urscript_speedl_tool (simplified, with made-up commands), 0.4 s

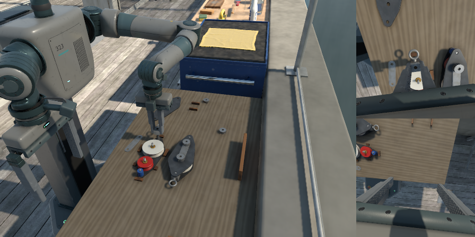R -301 477 433, 0 100 0, -32 0 -95, 128. L -111 680 831, 0 100 0, 96 0 -27, 24. Base. Camera 739, -3 60 80, 100 4 0

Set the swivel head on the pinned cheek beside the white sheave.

right: speedl(in_tool([0.000, -0.002, -0.001, 0.00, 0.00, 0.00]), a=5)
right: rq_move(0)
left: speedl(in_tool([0.000, 0.000, 0.004, 0.00, 0.00, 0.00]), a=5)
left: rq_move(254)
set_base([0.000, 0.000, 0.000])
